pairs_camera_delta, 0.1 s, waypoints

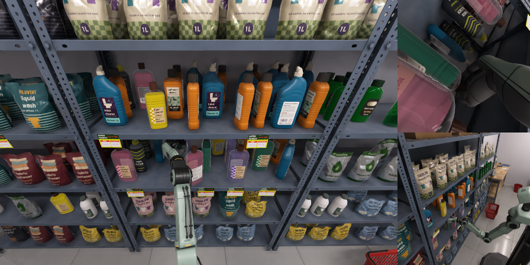R -102 50 858, 36 -52 77, -93 -19 31, 24, tips 22 33 149, 31 77 150, 9 76 149, -14 51 68. Base. Head 0 31. Camera 1512, 0 -85 -52

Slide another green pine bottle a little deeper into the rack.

position x=+1 y=+1 z=-1 rotation rx=+0.3 ry=-0.5 rz=-0.4 grip=-14 thumb thumb_x=+1 thumb_y=+28 thumb_z=-9 index index_x=-3 index_y=-16 index_z=-5 middle middle_x=-1 middle_y=-11 middle_z=-4 ring ring_x=+0 ring_y=+0 ring_z=+0 | base forward=+0 left=+0 turn_left=+0.0 | head pan=-0.2 tilt=+0.1
